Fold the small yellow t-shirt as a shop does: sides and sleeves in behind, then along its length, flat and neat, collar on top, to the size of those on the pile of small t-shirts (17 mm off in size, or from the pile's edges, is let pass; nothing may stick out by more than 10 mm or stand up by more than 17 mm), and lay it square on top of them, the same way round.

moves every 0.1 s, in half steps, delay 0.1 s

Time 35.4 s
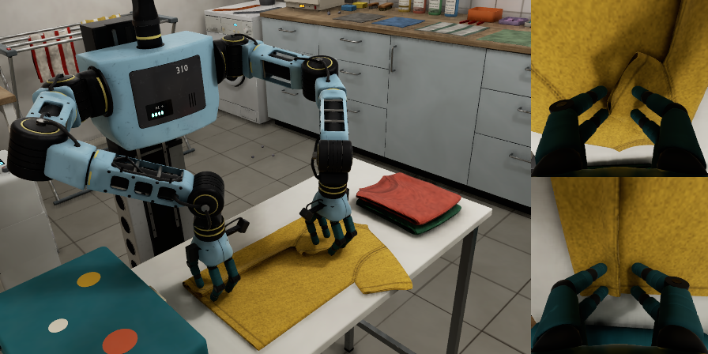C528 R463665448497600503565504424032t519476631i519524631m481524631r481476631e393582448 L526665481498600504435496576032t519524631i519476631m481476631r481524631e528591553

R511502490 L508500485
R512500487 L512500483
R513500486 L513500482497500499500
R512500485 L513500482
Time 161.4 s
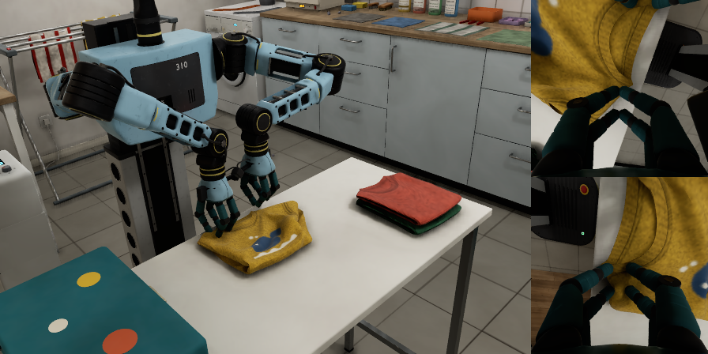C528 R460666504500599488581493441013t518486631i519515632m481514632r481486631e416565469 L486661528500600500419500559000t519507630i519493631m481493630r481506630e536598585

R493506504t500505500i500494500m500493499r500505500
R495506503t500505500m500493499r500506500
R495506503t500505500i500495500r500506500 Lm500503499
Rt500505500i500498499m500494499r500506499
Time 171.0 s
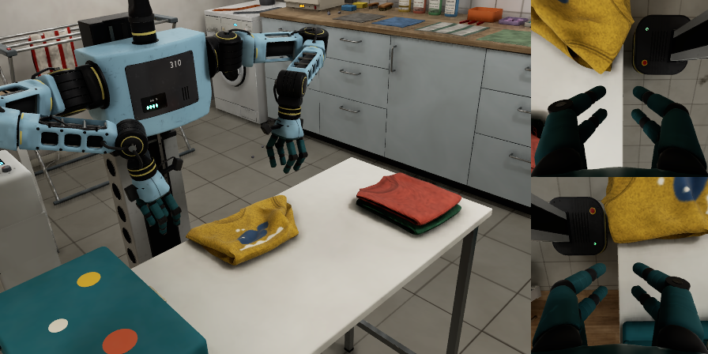C528 R428650495513599511565500424034t519475631i519525631m481525631r481475631e348574474 L500650558487599489435500576035t519525631i519474631m481474631r481526631e526588638

B438504501
B437504501
B440504501
B447504501
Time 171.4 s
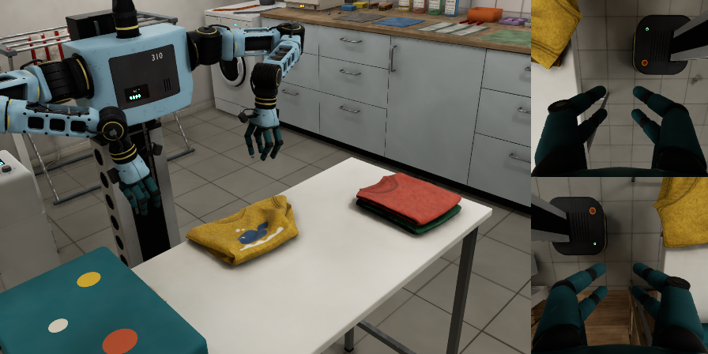C528 R412650517513599511566500425034t519475631i519525631m481525631r481475631e333574494 L484650579487599489435500576035t519525631i519474631m481474631r481526631e510589659

B456503501
B468502500
B483501500
R502502495
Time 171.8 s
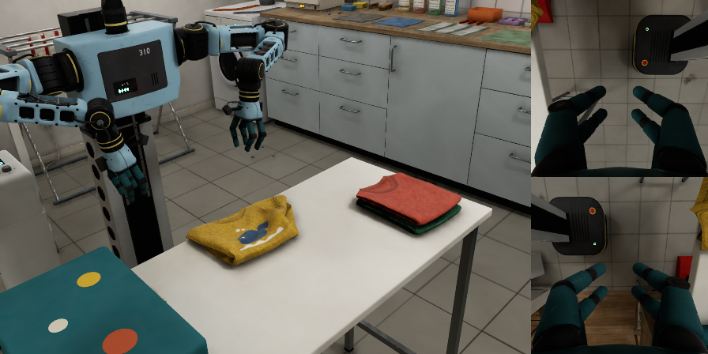C528 R403650529513599511566500425034t519475631i519525631m481525631r481475631e325574505 L475649591487599489435500576035t519525631i519474631m481474631r481526631e502589670

hold
hold
hold
hold
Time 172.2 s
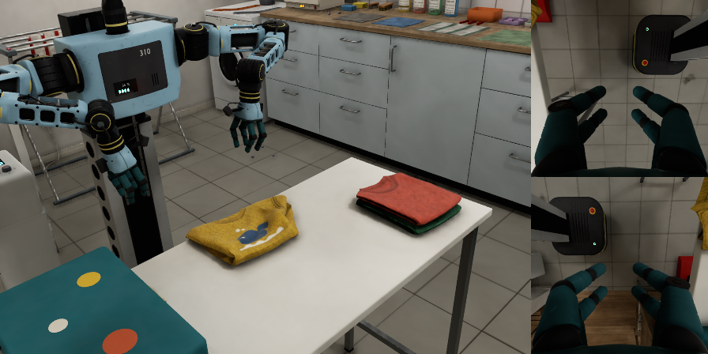C528 R404650527513599512566500425034t519475631i519525631m481525631r481475631e325574505 L476650590487599489435500576035t519525631i519474631m481474631r481526631e502589670

hold
hold
hold
L498500501
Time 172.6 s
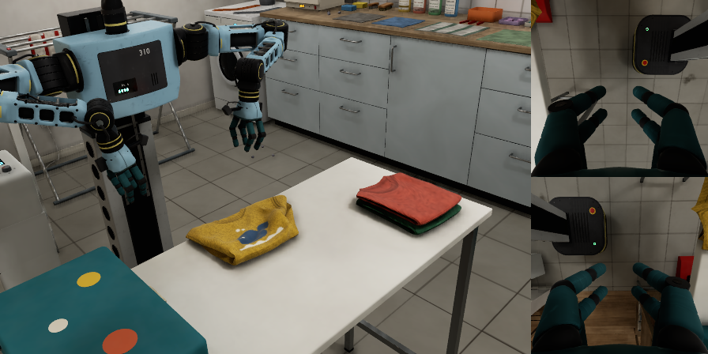C528 R404650527513599511566500425034t519475631i519525631m481525631r481475631e325574505 L476650590487599489435500576035t519525631i519474631m481474631r481526631e502589670

L490500498499494503500
L481500494498486510500
L466502486496476518500
L452504477494464528500
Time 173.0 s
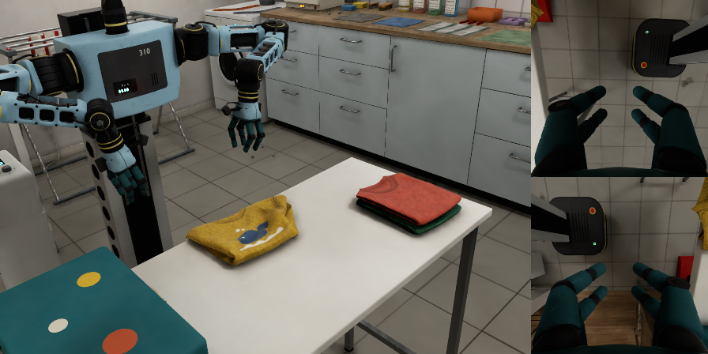C528 R404650528513599511566500425034t519475631i519525631m481525631r481475631e325574505 L474650589484598487430498571035t519525631i519474631m481474631r481526631e502589670

L437502469494450537500e503502492
L423498463498436548500e504500491
L411494458501424560500e504498487
L402486453507414571500e503504485
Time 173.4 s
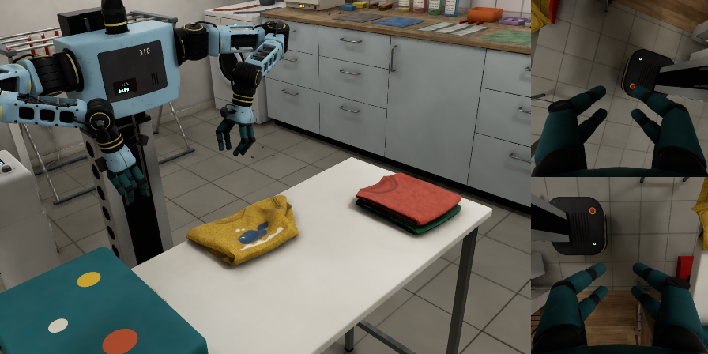C528 R404650527513599511566500425034t519475631i519525631m481525631r481475631e325574505 L462650583467592478414480546035t519525631i519474631m481474631r481526631e502589668

L398478449515404582500e503506485
L398470444525394593500e504508487
L405462441536386605500e503508485
L415456438548382617500e503508480
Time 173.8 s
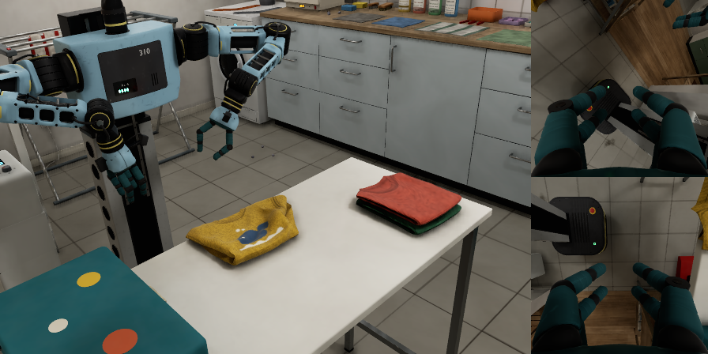C528 R404650527513599511566500425034t519475631i519525631m481525631r481475631e325574505 L445646573444573461423436492035t519525631i519474631m481474631r481526631e503590665

L429450435558380627500e503510479
L448450432567378636500e503510480
L469456430575380643500
L493466434579382651500
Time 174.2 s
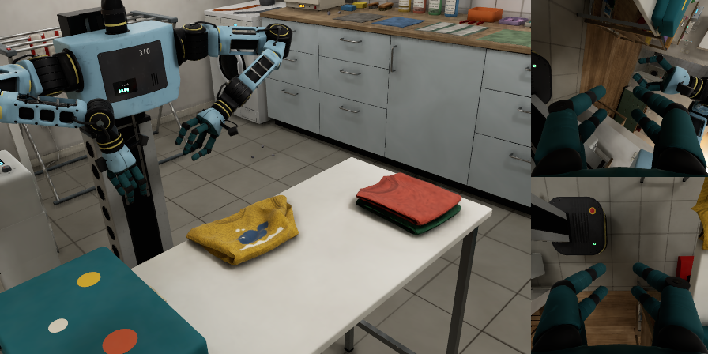C528 R404650527513599511566500425034t519475631i519525631m481525631r481475631e325574505 L435637562435544439507422437035t519525631i519474631m481474631r481526631e504592661

L516478438581384654500
L534494444580386657500e503508476
L553512455575388657500e503506476
L566528466567390654500e503506476
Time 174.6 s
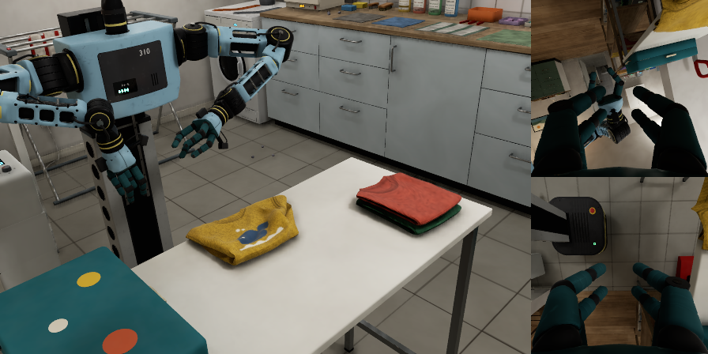C528 R404650527513599511566500425034t519475631i519525631m481525631r481475631e325574505 L440635551453526416587497450035t519525631i519474631m481474631r481526631e504593658

L576542482558392650500e502508477
L581554497549394641500e503506479
L584562511542396631500e500508478
L582566524533400618500e502506481
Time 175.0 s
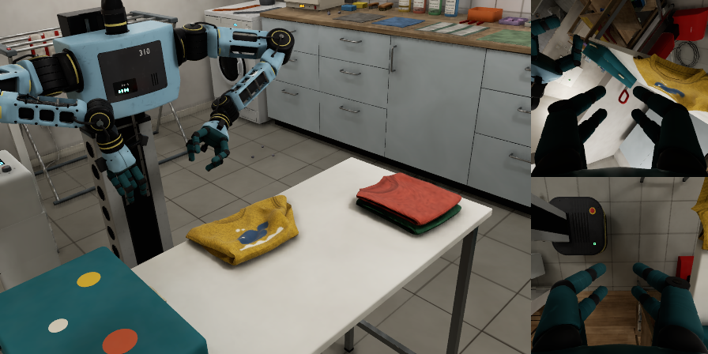C528 R404650527513599511566500425034t519475631i519525631m481525631r481475631e325574505 L453643549486528405568573512035t519525631i519474631m481474631r481526631e505594655

L578566534526404604500e502504481
L571562542519410589500e502502481
L565556548511418575500e501502484
L556550548507426562500e500504482
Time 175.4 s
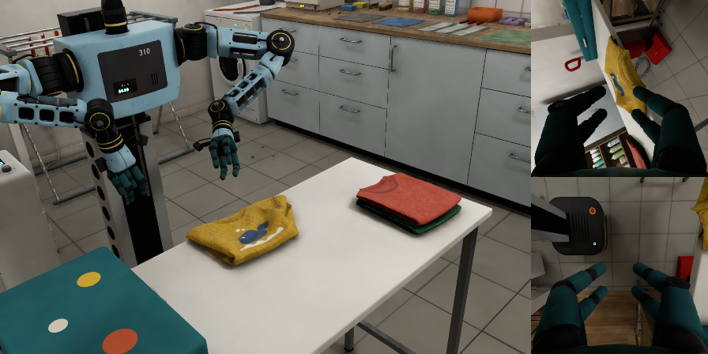C528 R404650527513599511566500425034t519475631i519525631m481525631r481475631e325574505 L466653555515540410507591541035t519525631i519474631m481474631r481526631e505595652

L547542543505436549500e502502486
L537532537503450537500e500502487
L526522529501462524500e501504493
L515512521501476515500e502498495
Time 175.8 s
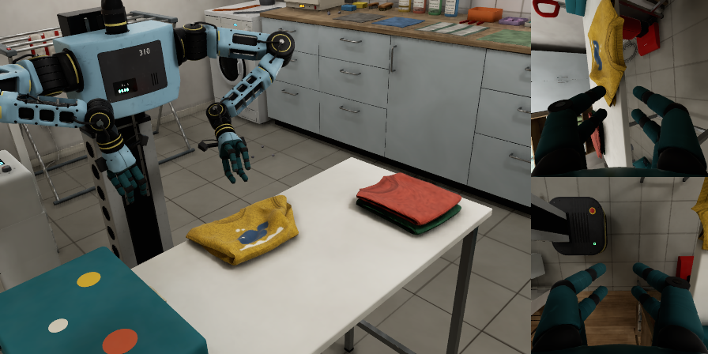C528 R404650527513599511566500425034t519475631i519525631m481525631r481475631e325574505 L473659561532547418472588539035t519525631i519474631m481474631r481526631e505595651

L506506512
L503502505
hold
hold
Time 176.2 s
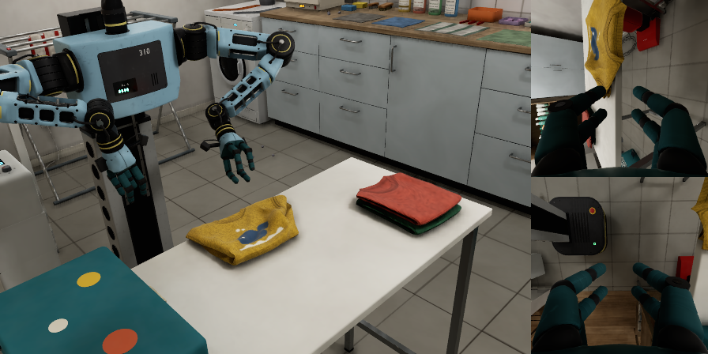C528 R404650527513599511566500425034t519475631i519525631m481525631r481475631e325574505 L474660563534549420467586538035t519525631i519474631m481474631r481526631e505595650

hold
R504504498490500489500 L497502499499500498500
R507510496479498481500 L495504496e496516497
R512516494473498473500e476528506 L495506494496500497500e495524498
R516518492469498471500 L494508492496500497500e496522497
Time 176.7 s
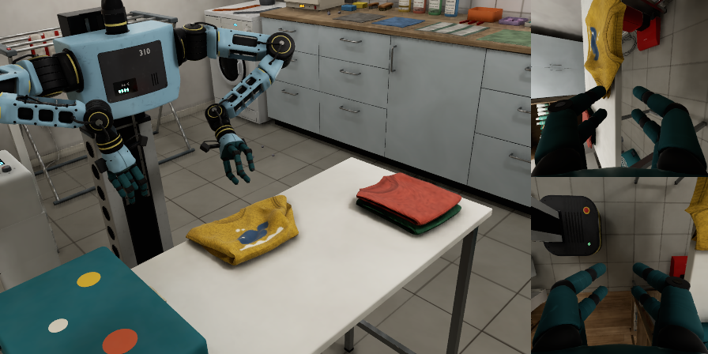C528 R405652526521598503566489426034t519475631i519525631m481525631r481475631e323576506 L474661562535548419468587538035t519525631i519474631m481474631r481526631e505597650

R520522490468500469500 L493508490496500497500e495524494
R524522490468498469500 L494510488496500497500e494526492
R529526490468498469500 L492512488495500496500e493528490
R531528491468498469500e505540497 L491514487e491530487
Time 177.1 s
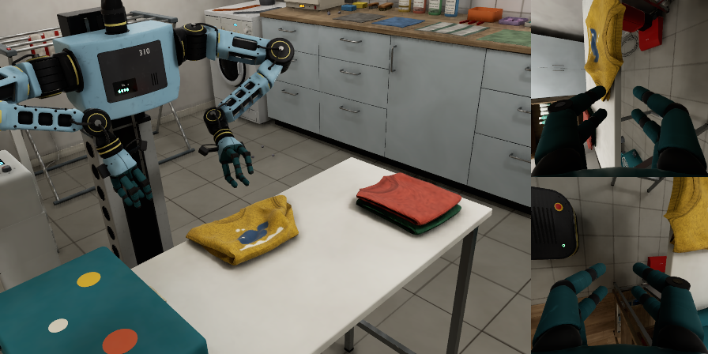C528 R409655524536592487562465430034t519475631i519525631m481525631r481474631e321580506 L473662560536546419469588536035t519525631i519474631m481474631r481526631e504601649

R534528492468498469500 L491514487495500496500
R535528493468498469500 L493514486494500496500
R538528494468498469500 L490514485494500496500
R541530497468498469500 L490516485494500496500
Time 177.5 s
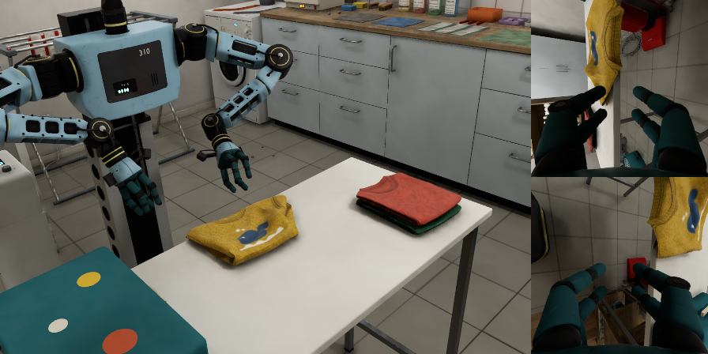C528 R416660522551581472555444438035t519475631i519525631m481525631r481474631e324587505 L472665557537542417471590533035t519525631i519474631m481474631r481526631e503605646

R542530499468498467500 L490516485495500496500
R544530502468498467500 L492516484495500496500
R545530504468498467500 L490514485495500496500
R545528509468498469500 L490514485495500496500
